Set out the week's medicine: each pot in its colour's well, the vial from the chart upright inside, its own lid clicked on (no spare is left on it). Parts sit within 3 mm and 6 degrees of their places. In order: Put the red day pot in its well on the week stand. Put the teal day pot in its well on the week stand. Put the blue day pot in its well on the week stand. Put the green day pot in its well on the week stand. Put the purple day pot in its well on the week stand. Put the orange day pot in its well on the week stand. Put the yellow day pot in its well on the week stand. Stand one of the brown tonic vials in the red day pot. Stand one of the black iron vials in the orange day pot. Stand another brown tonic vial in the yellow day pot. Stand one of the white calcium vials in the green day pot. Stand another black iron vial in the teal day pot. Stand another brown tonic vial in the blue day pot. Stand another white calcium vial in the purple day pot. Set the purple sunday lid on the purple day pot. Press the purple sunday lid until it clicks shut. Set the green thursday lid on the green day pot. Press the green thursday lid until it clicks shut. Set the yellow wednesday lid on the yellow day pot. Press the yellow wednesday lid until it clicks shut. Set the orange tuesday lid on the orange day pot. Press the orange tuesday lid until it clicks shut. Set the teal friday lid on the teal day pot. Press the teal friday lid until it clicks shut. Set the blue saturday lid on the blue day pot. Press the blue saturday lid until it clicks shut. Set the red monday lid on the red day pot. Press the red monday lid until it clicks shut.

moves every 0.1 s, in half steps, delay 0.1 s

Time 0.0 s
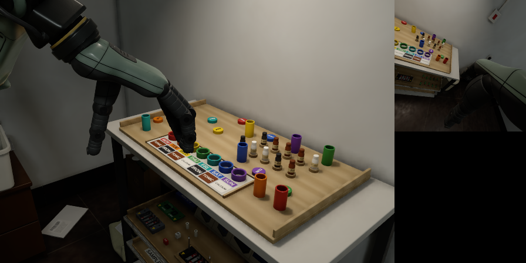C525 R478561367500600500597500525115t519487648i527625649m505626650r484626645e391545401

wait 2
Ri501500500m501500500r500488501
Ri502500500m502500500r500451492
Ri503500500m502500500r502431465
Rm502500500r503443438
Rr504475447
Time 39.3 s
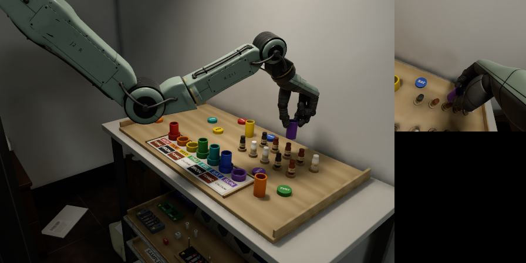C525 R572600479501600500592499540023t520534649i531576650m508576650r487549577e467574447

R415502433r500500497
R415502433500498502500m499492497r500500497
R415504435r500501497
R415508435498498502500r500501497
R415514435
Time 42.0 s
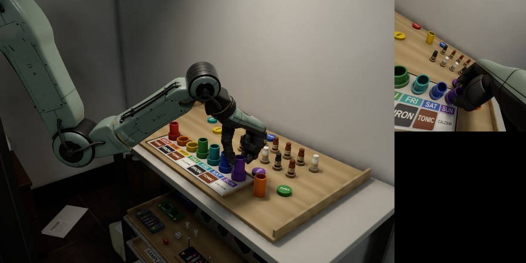C525 R530613445500600500590500543022t520533649i531575650m508575650r487552567e429595433

R500508500
R500504500t500500499i500501500m500501500
Rt500499500i500502500m500502500
R500490500t500496500i500505500m500506500r500500501
R500474500t500493500i500509500m500509500r500498505
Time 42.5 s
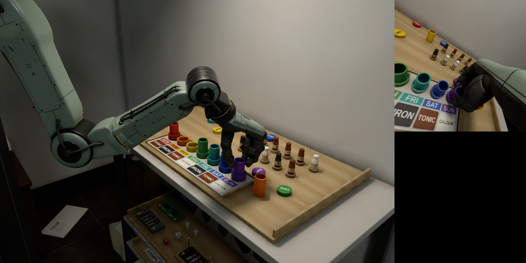C525 R530615445500600500590500543026t520531649i531577650m508577650r487552567e428595433

R503450495500498498500i500509500m500508500r500499506
R509436486t500498500m500505500r500499506
R523446464500498500500r500499506
R534466443500496502500r500498505
R540494431500496502500r500498504
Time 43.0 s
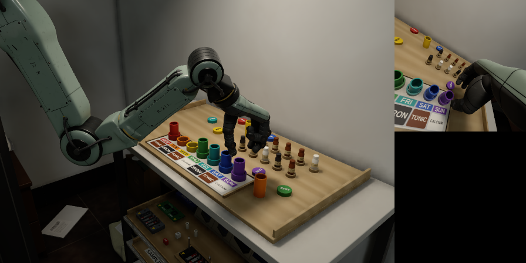C525 R533603441501600500590499544043t519525649i531587650m508587650r487550576e436593431

R540518433500496500500r500499502
R527532455
R512534479
R505528493
R502518498
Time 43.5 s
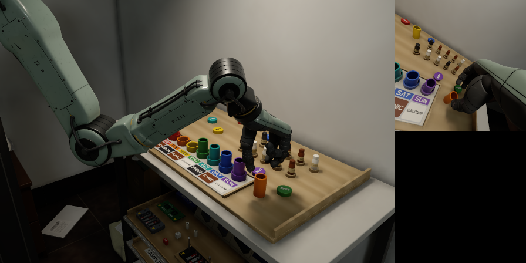C525 R541607428500600501589500546042t519525649i531587650m508587650r487548579e442590426

R500512500
R500506500500498500500
R500502500
hold
hold
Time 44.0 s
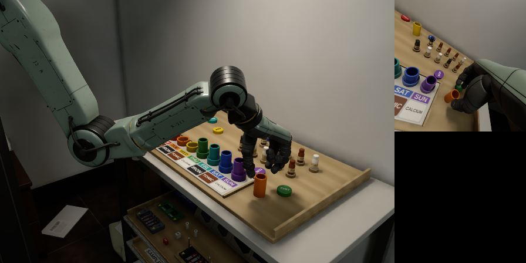C525 R541610427500600500588500547042t519525649i531587650m508587650r487548579e442590426

R498510500t500505500i499495500m500497500
R498518500t500506500i499493500m500495500
R500524500t500506500i500493500m500495500
R500526500t500505500i500493500m500495500
R500520500t500505500i500493500m500495500
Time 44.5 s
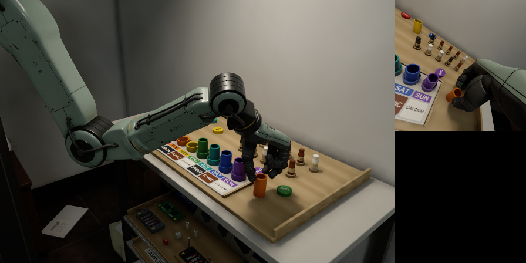C525 R541613427500600500588500547031t520531649i531581650m508582650r487548579e440591426

R500512500t500505500i500493500m500495500
R500506500t500500499i500498499m500495500
R500502500t500504499i500496499m500499500
R500488500t501511497i499494498m500497498r500500498
R498470502t501516496i499493498m500496497r500500496
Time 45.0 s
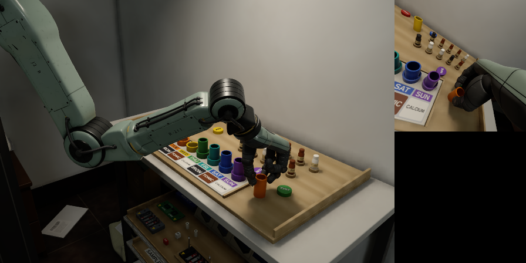C525 R541616427500600500588500547024t519533649i531575650m508578650r487548579e439591426

R494442510t501512497i499494498m500496498
R486422520r500500496
R471426542t502512497m500495498r500500497
R455442564t502514497i498493498m500494498r500500497
R446466576t502515496i498492498m500493498r500501497
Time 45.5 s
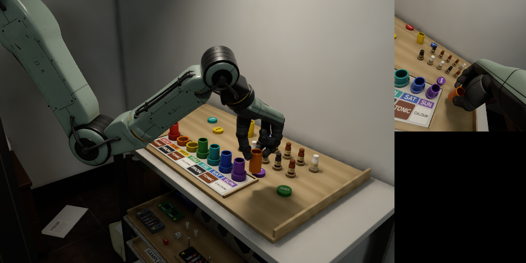C525 R536599434501600500588499547022t519535648i531574650m508578649r487548573e442590427

R441486583r500501497
R438498588r500501497
R438500586r500501497
R440500586
R440500586r500502499
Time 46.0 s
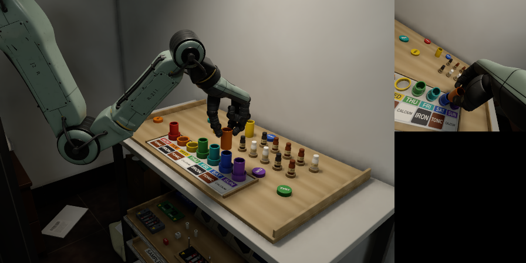C525 R519596457501600500588499547022t520535648i531575650m508578650r487550568e431595435

R440502586
R439504584
R439506584
R440512586
R443522583
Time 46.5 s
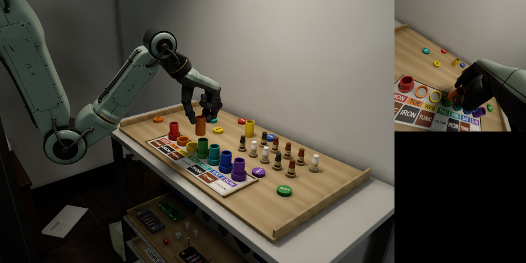C525 R502597480501600500588500547022t520535648i531575650m508578650r487552568e418597440

R448530576
R460536556
R473538535500500500500
R488532517
R495522507
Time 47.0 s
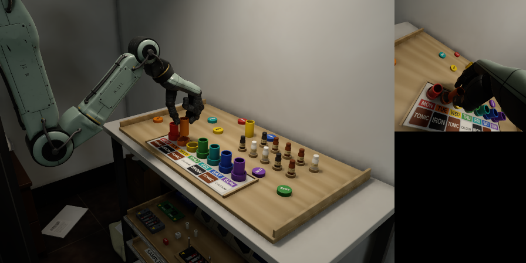C525 R490606496500600499588500547022t520535648i531575650m508578650r487552568e408599439

R500514500
R500508500
hold
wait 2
R500500502
R499502504
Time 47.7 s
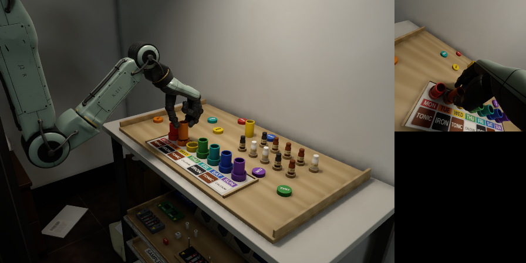C525 R490609496500600500588500547022t520535648i531575650m508578650r487552568e406599437

R499504504
R498506502
R500512500
R500516498
R500510498
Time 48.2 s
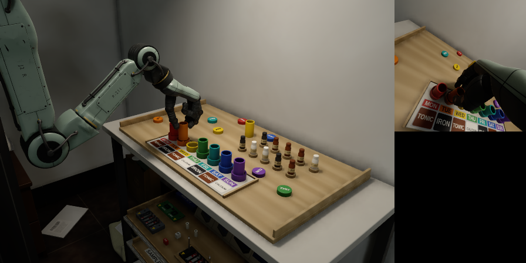C525 R490610497500600500588500547022t520535648i531575650m508578650r487552568e405599437

R500504500
hold
hold
R500508500t501511497i499493498m500495498
R500514500t500504499i500498499m500498499
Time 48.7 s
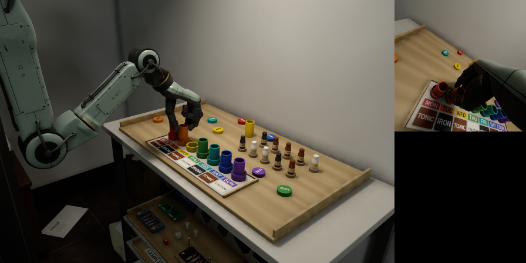C525 R490613497500600500588500547022t520535648i531575650m508578650r487552568e404599436

R500514500t500499500i500501500m500501500
R500508500
Ri500501500m500501500
R500500500t500499500i500501500m500501500
R500488500t500497500i500503500m500503500
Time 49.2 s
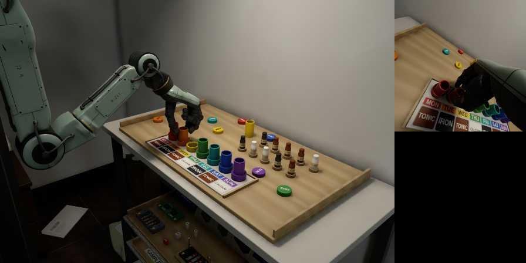C525 R490615497500600500588500547025t519533649i531576650m508580650r487552568e403599436

R502472500t500493500i499508500m500507500r500499503
R507448503t500492500i500510500m500508500r500499506
R517434504t500495500m500504500r500499506
R544446513r500499506
R570468519500500502500r500498505
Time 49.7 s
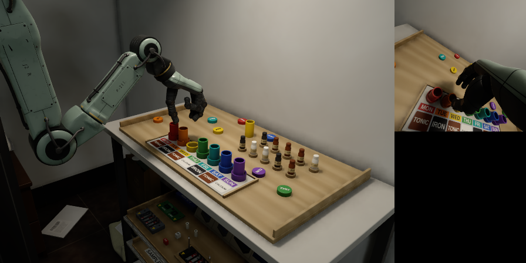C525 R493603498501600500588499547043t519525649i531587650m508587650r487550574e410598440

R587486523r500498504
R596496525r500499503
R598500525
R598500525
R598502525
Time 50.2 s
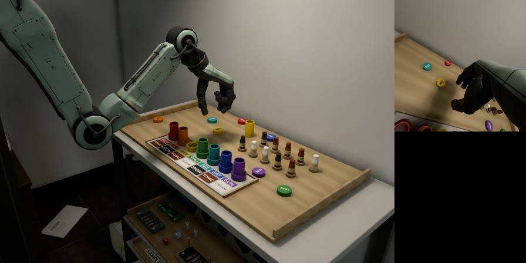C525 R518601505499600500588501547043t519525649i531587650m508587650r487548580e431593451

R596506527
R594516526
R590524525
R568528517
R542532511
